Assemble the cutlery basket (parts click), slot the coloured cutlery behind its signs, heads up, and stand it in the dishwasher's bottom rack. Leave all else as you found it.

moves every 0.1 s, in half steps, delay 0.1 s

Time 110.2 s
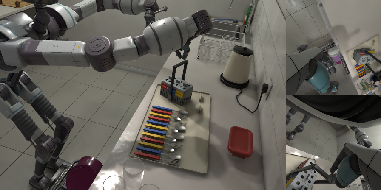C534 R557635544527593526429501571000t522542653i525565655m509554593e462614493 L518639627483500401500400500028t522466653i530418655m506417654e425624733

R500510497502498501500t500505500
R501520496502496501500t500505500e498506499
R501530496t500505500e500510493
R501534496500498500500t500505500
R501538496t500503499i501497499
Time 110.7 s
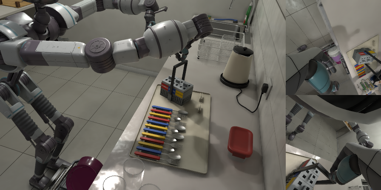C534 R557639544526593527428500569000t522548653i525566655m509554593e462615492 L518639627483500401500400500028t522466653i530418655m506417654e425624733

R501534498t500503499i501495499m500500497
R503548500t501508497i502490497m500500496
R506560499t502510497i502490497
R508562499t502507498i501494498m500500496
R511556496
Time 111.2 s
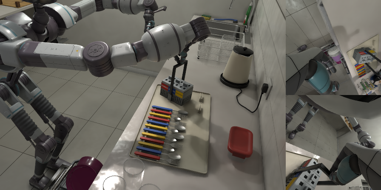C534 R556642544528592528428501569000t518546653i525564655m509554589e462619490 L517639628483500401499400500028t522466653i530418655m506417654e425624733

R514532501
R514504505t509507499i502488496m500500499
R511490506
R508484503t507507499i502486496m500500498
R502486501t506503499i501494498m500500501
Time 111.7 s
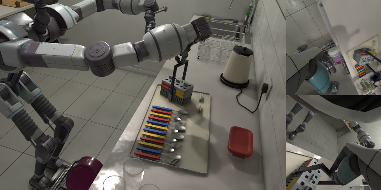C534 R557641544526592528428500569000t518549652i525566655m509554586e462619490 L518640628483500401500400500028t522466653i530418655m506417654e425624733

Rt502493500i499507500m500500504
Rt502487501i498516501m500500507
Ri498518501
R502500501i499511500
hold
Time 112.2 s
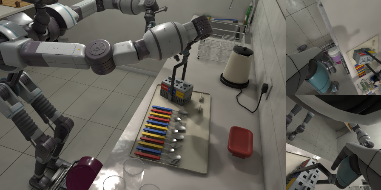C534 R557640543526593528428500569008t521538653i523579656m509554592e462617492 L518639627483500401500400500028t522466653i530418655m506417654e425624733

Ri500501499
hold
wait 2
R500504500
R500510500
R500518500e499506492
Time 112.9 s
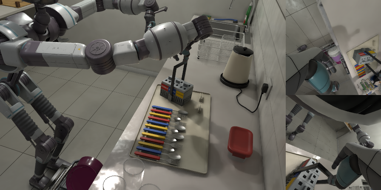C534 R557640544526593528428500569011t521536654i523581655m509554592e462617492 L518639627483500401500400500028t522466653i530418655m506417654e425624733

R500524500e499508489
R501520498
R501514498
R500506500
hold
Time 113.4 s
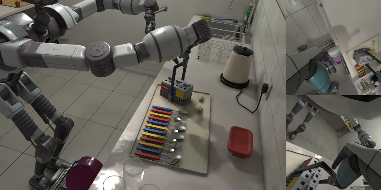C534 R557644543526593528428500569011t521536654i523581655m509554592e462619490 L518639627483500401500400500028t522466653i530418655m506417654e425624733

hold
Rt500503499i500499500
Rt500506499i500496500
Rt500506500
Rt500499500i500496500
Ri500496500
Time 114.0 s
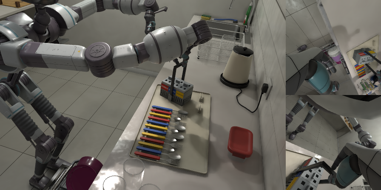C534 R557645543526593528428500569006t521540653i523577655m509554592e462619490 L518639627483500401500400500028t522466653i530418655m506417654e425624733

Ri500496500
Ri500496500
Ri500495500
hold
Ri500495500
